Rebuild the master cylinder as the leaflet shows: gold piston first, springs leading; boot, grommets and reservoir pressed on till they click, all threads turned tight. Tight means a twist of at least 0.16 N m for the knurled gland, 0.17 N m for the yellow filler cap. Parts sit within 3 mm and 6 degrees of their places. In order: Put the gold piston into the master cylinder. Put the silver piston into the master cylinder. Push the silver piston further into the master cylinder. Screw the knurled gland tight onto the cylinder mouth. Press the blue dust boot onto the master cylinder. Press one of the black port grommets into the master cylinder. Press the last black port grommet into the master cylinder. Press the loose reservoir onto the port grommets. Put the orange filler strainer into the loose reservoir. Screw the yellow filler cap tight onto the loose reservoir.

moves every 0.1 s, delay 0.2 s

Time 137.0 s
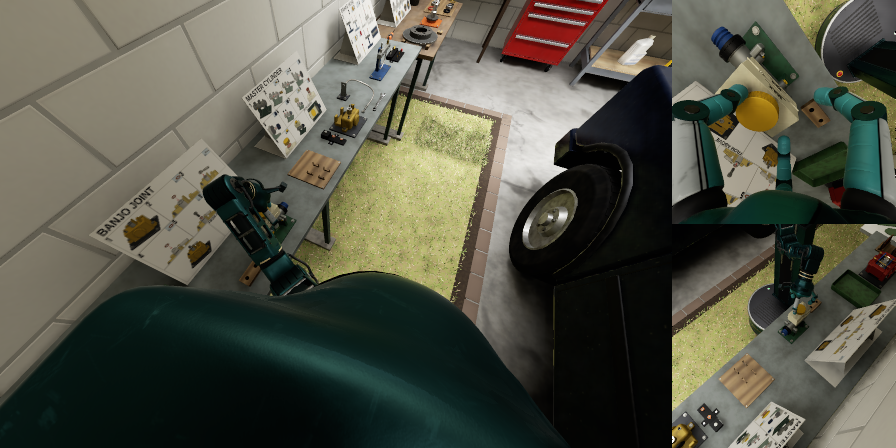C561 R440658339500600500487500401081t500450652i541524653m458524652e473635278

R503501504t500498500
Rt500497501
hold
hold
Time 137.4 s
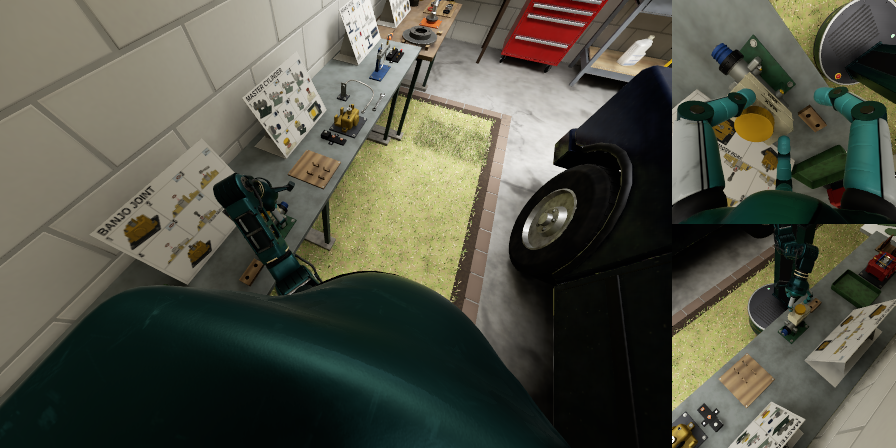C561 R443659341500600500486500401079t500453652i541524653m458524652e475635279

hold
hold
R499500500
hold
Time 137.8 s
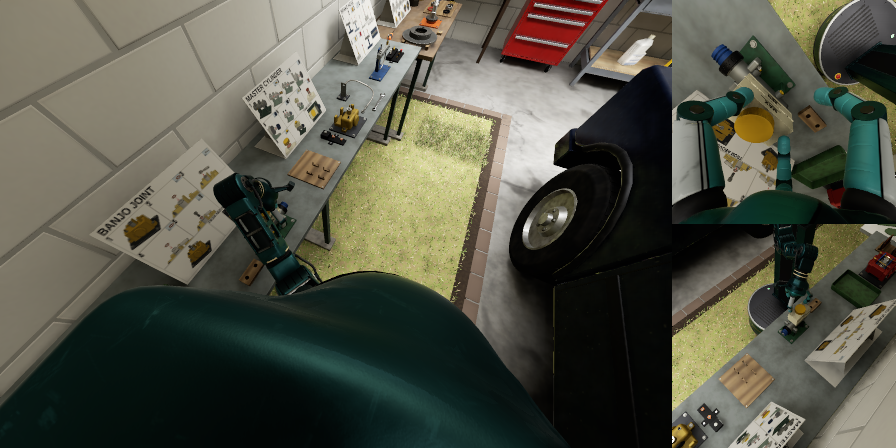C561 R443658342500600500486500401080t500452653i541524653m458524652e475635279

hold
hold
R495500504500496500500t500506500i495497500m505497500
R490500508500491500500t500512500i491495500m510494500
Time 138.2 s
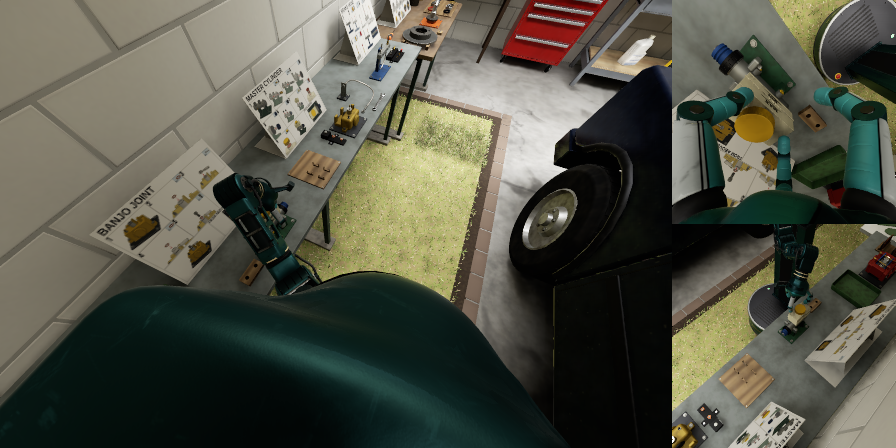C561 R443658341500600500486500401080t500452653i541524653m458524652e475635279

R486500512500488500500t500503499i496498499m504498500
R484500513500487500500t500508498i490494498m510494498
R485500511500488501500t500501500i497498500m503498500
R490500508500491501500t500504500i496498500m504498500
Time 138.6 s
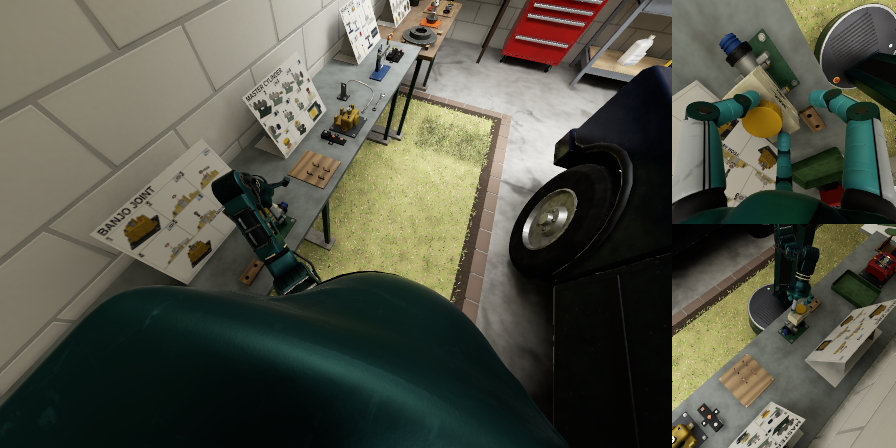C561 R439659345500600500500500400065t500459652i535520652m465520652e473633282

R495500504500495500500t500509499i491495498m509495498
Rt500515496i484491494m516491494
Rt500499501i503502501m497502501
Rt500495501i506504502m493504502
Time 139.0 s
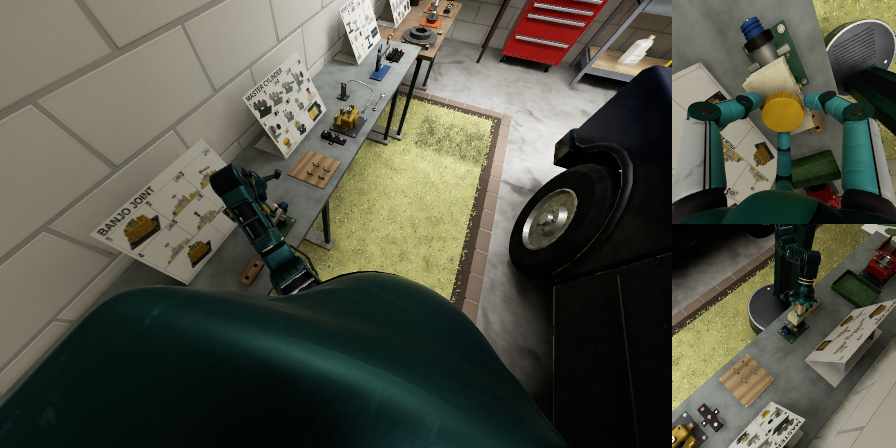C561 R435659348500600500511500401047t500467651i527516651m473515651e472631284

Rt500494501i507504502m493504502
Rt500497501i503502501m497502501
Rt500499500
R501500500t500501500i499500500m501500500
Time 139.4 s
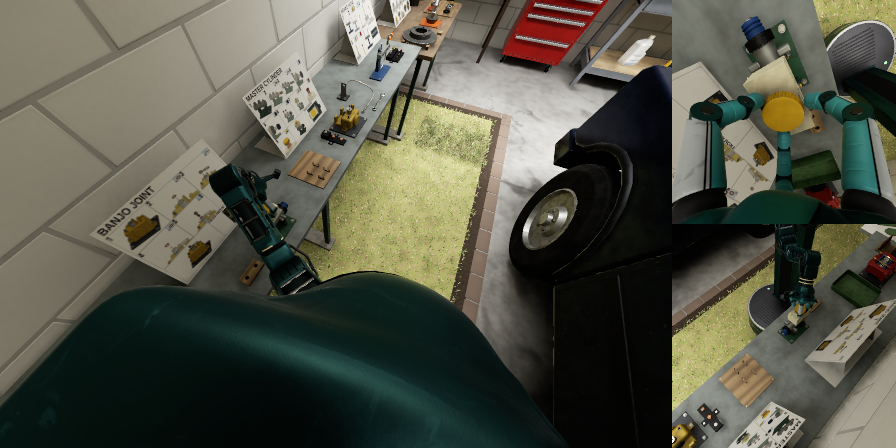C561 R435659348500600500511500401058t500463652i532519653m468519652e472631284

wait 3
Rt500505500i495497500m505497500
hold
Rt500505500i495497500m505497500
Rt500501500i495497500m505497500
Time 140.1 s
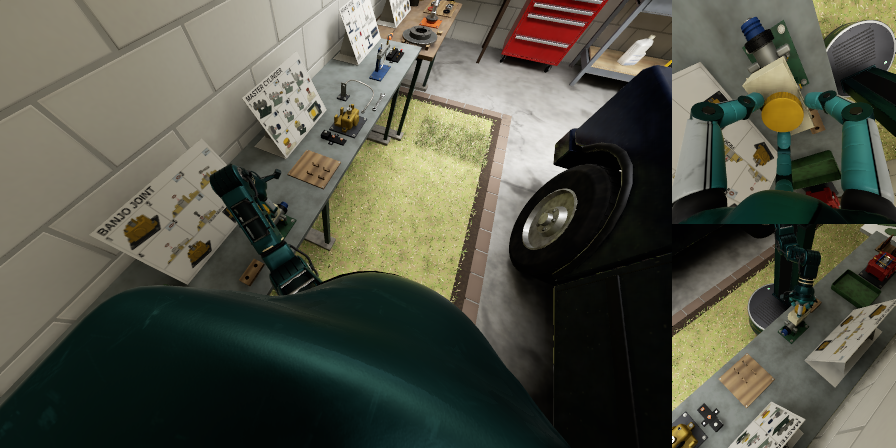C561 R435659348500600500511500401050t500466653i529517653m471517653e472632284

R500500500i495497500m501500500
Rt500504499i496498499m504497499
Rt500512496i487493494m513492494
Rt500519493i479488489m522487489
R500500500500504500500t500520492i477487488m524486488
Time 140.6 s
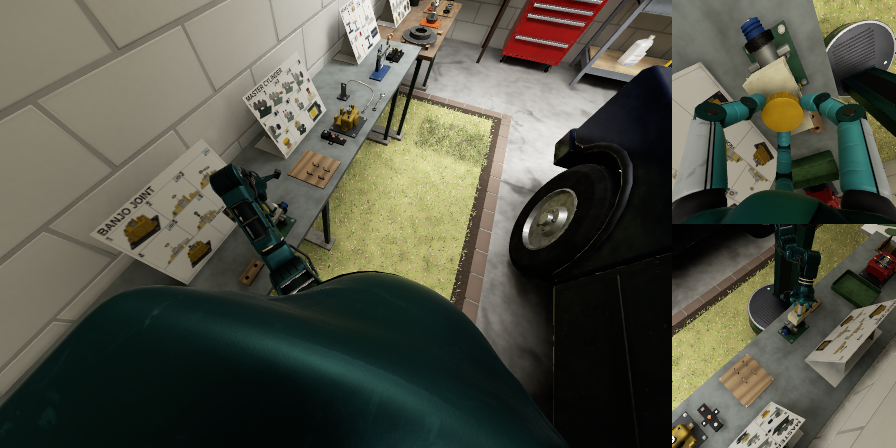C561 R435659348500600500511500401045t500468653i526515653m473515653e472631284

R500500500500512500500
R500500500500518500500
R500499500500520500500
R500499500500521500500
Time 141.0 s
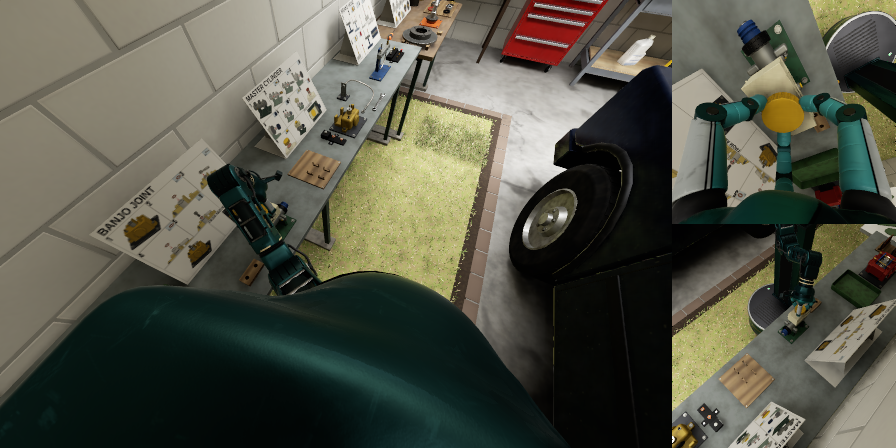C561 R435659348500600500496500400043t500469652i525515652m474515652e470631284

R500499500500521500500
R501499500500521500500
R500500500500495500500
hold
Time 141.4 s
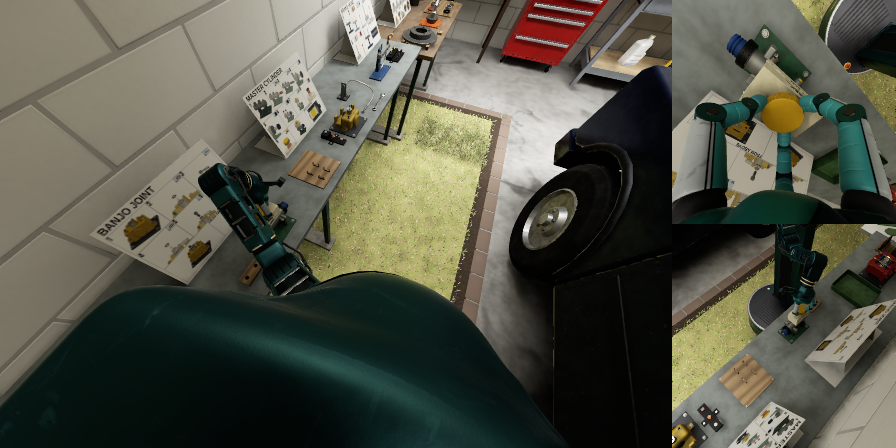C561 R435659348500600500468500405043t500469652i524514652m474515652e468629285

hold
hold
hold
Rt500513496i486492494m515490494
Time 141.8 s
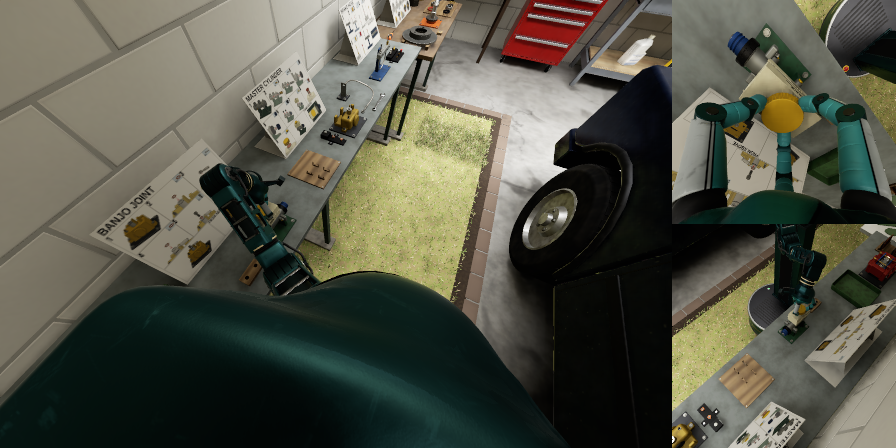C561 R435659348500600500479500402043t500469652i524514652m474515652e469630285

Rt500503499i497498499m504498499
Rt500499500i501500500m499500500
Rt500499500i501501500m499501500
Rt500499500i501501500m499501500
Rt500498500i502501500m498501500
R500500500t500494500i506504500m495503500
Ri507504500
Rt500498500i505503500
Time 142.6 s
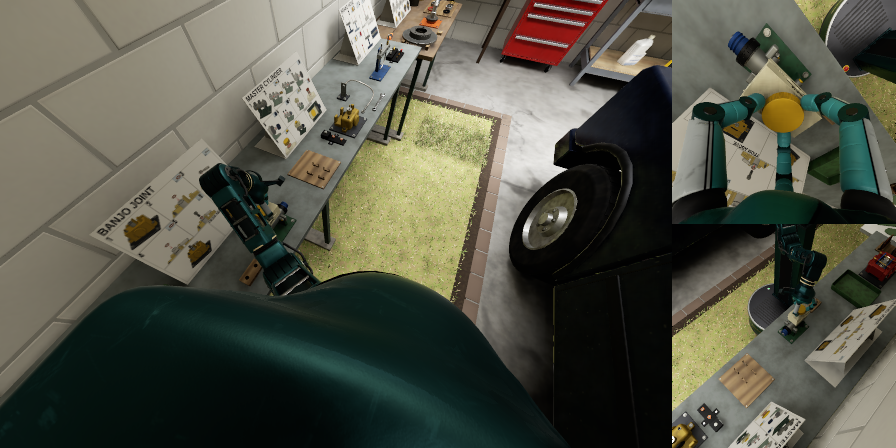C561 R435659348500600500479500402049t500466652i527516652m471516652e469629285

Ri502501500
R500497500
R500489500
R501481499501500501500
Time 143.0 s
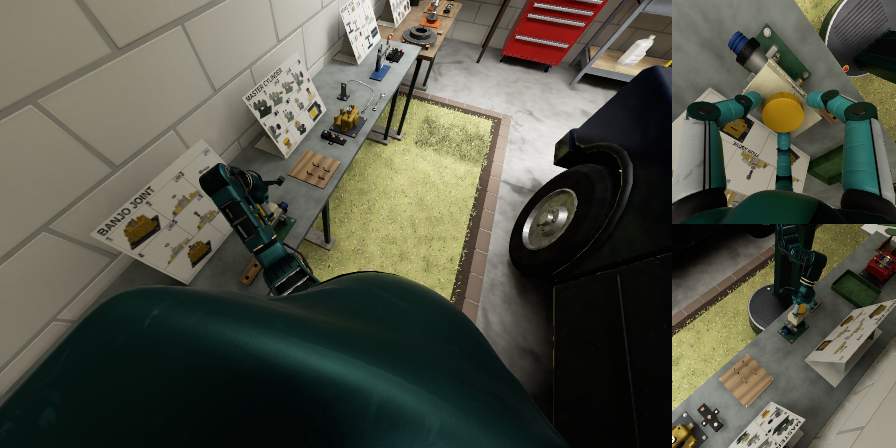C561 R435659348500600500479500402060t500462653i533519652m467519653e469629285

R503476495503500502500
R508475488507500504500
R515476476513500508500
R521477466517500511500
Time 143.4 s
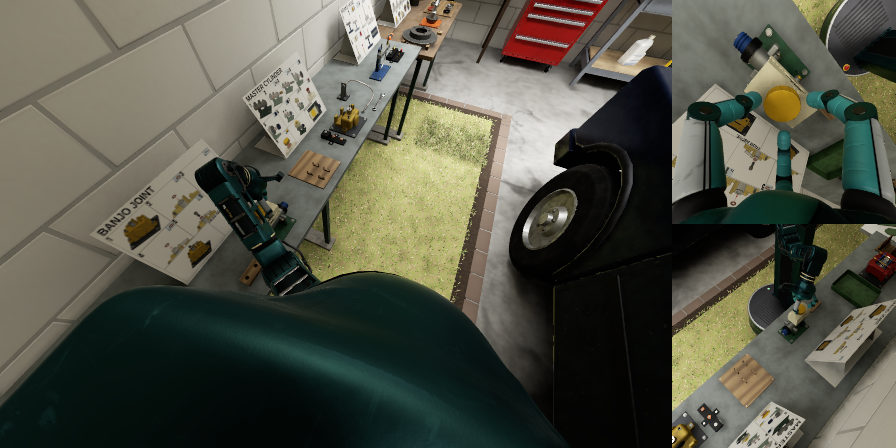C561 R436650347498600503479503402060t500462653i533519652m467519653e469630284

R523479464518500512500
R521482468516500510500
R516487477512500507500
R509492486508500505500
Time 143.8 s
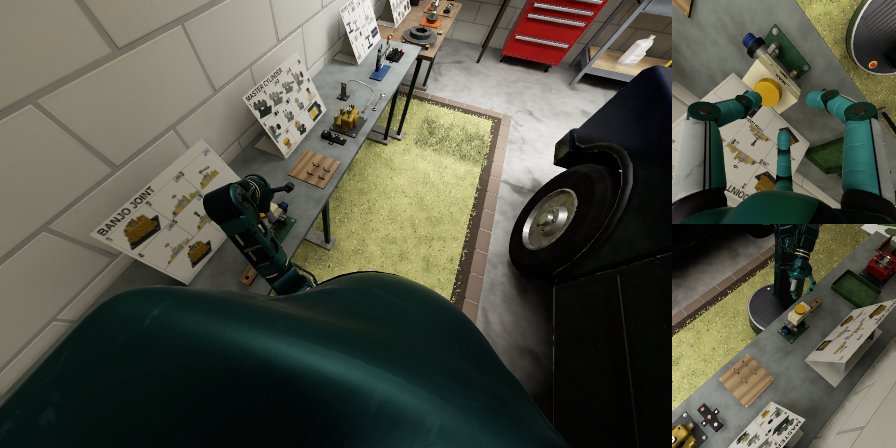C561 R443641334482594528477523405060t500462653i533519652m467519653e480641268

R503497494
hold
hold
hold
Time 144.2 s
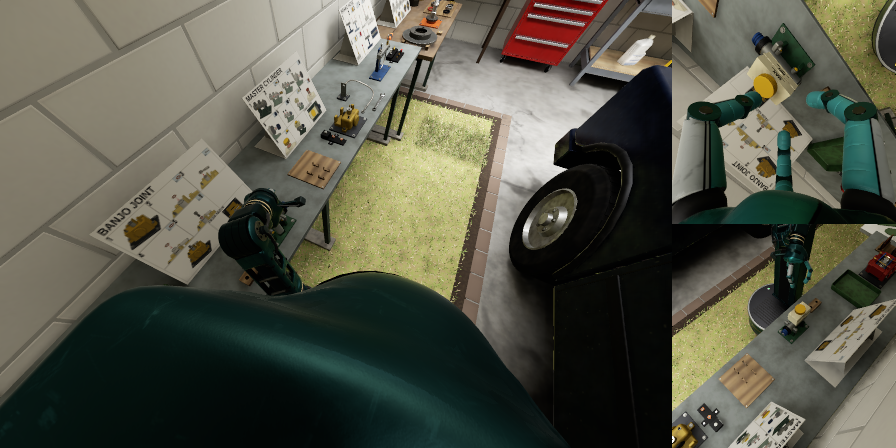C561 R447637329476590537475531408060t500462653i533519652m467519653e483644263

R501500500
hold
hold
hold
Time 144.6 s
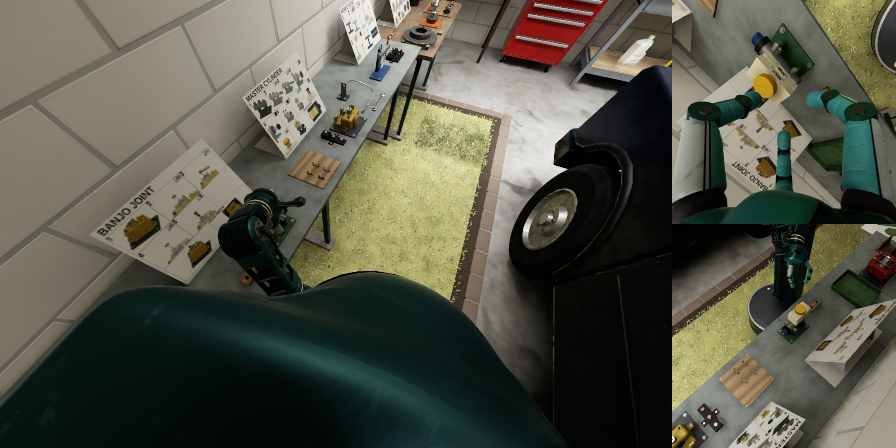C561 R447637329477590537475531408060t500462653i533519652m467519653e483644263

hold
hold
hold
hold
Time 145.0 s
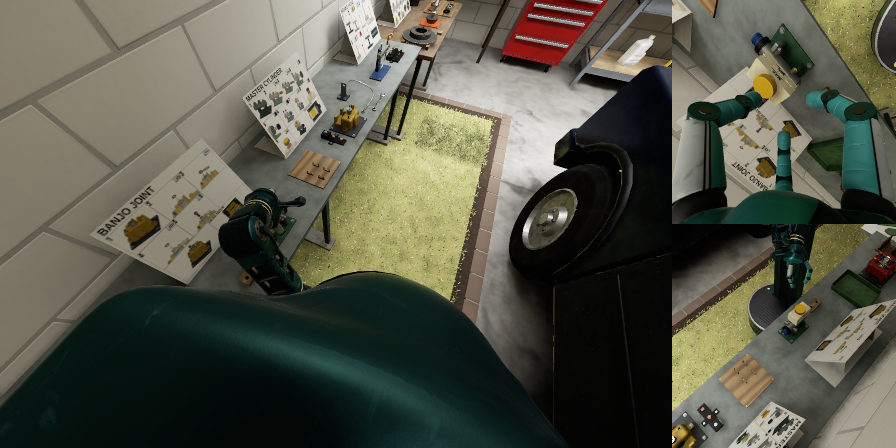C561 R447637329477590537475531408060t500462653i533519652m467519653e483644263

done
